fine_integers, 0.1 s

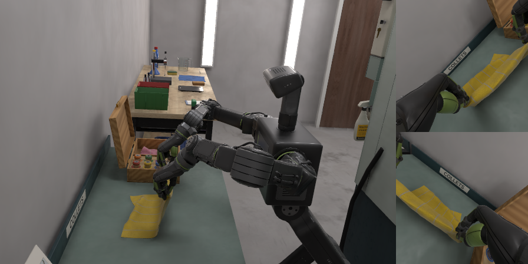R 447 -115 140, -4 13 -99, 99 13 -2, 0, tips 14 40 125, 22 51 126, 6 53 126, -10 43 56, -22 42 51. L 450 132 159, -1 0 -100, -98 22 1, 0, tips 15 -45 124, 24 -49 125, 6 -46 125, -10 -43 56, -22 -42 51. Base. Camera 439 1202 792, -8 -93 -35, -100 6 7
44722,-11493,13999,-19901,-22762,-1164,0,1375,3970,12508,2239,5110,12584,615,5267,12619,-1049,4282,5555,-2203,4212,5060,44974,13234,15911,19636,-24453,-165,0,1539,-4482,12387,2353,-4856,12518,584,-4628,12520,-1047,-4328,5571,-2181,-4160,5103,0,0,0

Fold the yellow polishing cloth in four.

43147,-11516,12199,-19883,-22726,-1035,0,1934,7516,10667,1899,3401,11716,461,3497,11559,-1072,4310,5522,-2138,4139,5106,43400,13211,14116,19578,-24382,-207,0,1912,-7504,10762,1826,-3159,11687,388,-3090,11498,-1071,-4363,5541,-2137,-4156,5107,2,-1,-1
